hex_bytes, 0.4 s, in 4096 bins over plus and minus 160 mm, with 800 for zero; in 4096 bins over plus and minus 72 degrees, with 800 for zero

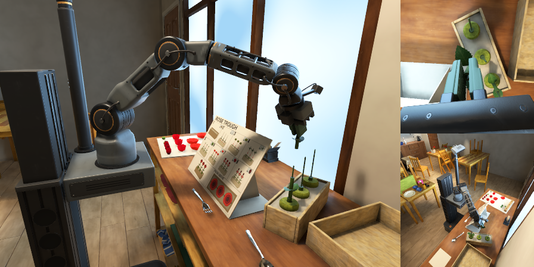R 321 203 727, 42 87 28, 55 1 -84, 9. Base. Camera 500, 0 28 96, 100 0 0

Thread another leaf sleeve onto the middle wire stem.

7C685082B7F07FE811FFF800800800
